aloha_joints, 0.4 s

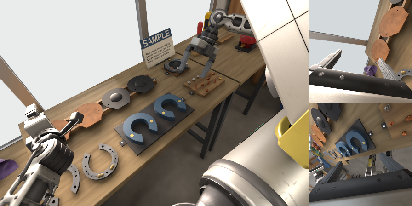R joints 86 55 -78 90 -61 83 -130, 461 -187 171, -10 57 -81, -28 -80 -53, 110. L joints 57 86 -64 126 17 -48 -12, 514 372 199, 93 11 -34, -34 -4 -94, 110. Torso joints 405. Base. Camera 62 246 582, 60 -35 -72, -56 -83 -6
[0.999, 1.500, -1.123, 2.202, 0.297, -0.841, -0.214, 1.00, 1.498, 0.957, -1.364, 1.579, -1.056, 1.443, -2.269, 1.00, 0.405, 0.000, 0.000, 0.000]

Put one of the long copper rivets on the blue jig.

[1.003, 1.500, -1.120, 2.203, 0.306, -0.843, -0.221, 1.00, 1.645, 0.902, -1.502, 1.536, -1.299, 1.588, -2.473, 1.00, 0.403, 0.000, 0.000, 0.000]
